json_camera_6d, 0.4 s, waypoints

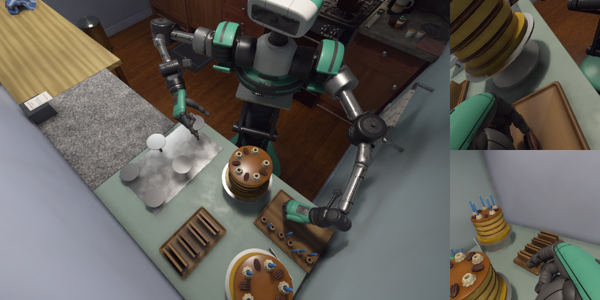R -88 -97 756, 69 58 43, -35 79 -50, 60, tips 15 -5 124, 15 98 125, 6 44 74, -10 40 66, -22 39 60. L 268 256 841, -2 50 86, 85 46 -25, 16, tips 15 -26 124, 16 -70 125, 6 -44 67, -10 -41 60, -22 -40 54. Base. Camera 887, 1 -50 -87
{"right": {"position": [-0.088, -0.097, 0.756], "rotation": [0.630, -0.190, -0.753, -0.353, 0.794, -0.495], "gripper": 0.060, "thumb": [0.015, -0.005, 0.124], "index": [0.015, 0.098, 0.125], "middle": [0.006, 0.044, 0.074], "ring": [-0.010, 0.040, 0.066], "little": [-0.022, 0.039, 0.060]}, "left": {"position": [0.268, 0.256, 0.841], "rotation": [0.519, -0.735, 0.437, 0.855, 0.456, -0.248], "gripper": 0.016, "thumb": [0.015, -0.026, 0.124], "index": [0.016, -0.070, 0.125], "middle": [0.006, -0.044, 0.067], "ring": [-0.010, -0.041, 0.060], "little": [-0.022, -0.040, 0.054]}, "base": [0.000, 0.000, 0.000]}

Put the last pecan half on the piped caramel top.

{"right": {"position": [-0.088, -0.097, 0.756], "rotation": [0.630, -0.191, -0.753, -0.353, 0.794, -0.496], "gripper": 0.061, "thumb": [0.015, -0.004, 0.124], "index": [0.015, 0.098, 0.125], "middle": [0.006, 0.044, 0.073], "ring": [-0.010, 0.040, 0.065], "little": [-0.022, 0.039, 0.060]}, "left": {"position": [0.241, 0.144, 0.749], "rotation": [0.143, -0.854, 0.501, 0.990, 0.133, -0.056], "gripper": 0.002, "thumb": [0.016, -0.031, 0.124], "index": [0.016, -0.065, 0.124], "middle": [0.006, -0.044, 0.067], "ring": [-0.010, -0.041, 0.060], "little": [-0.021, -0.040, 0.054]}, "base": [0.000, 0.000, 0.000]}
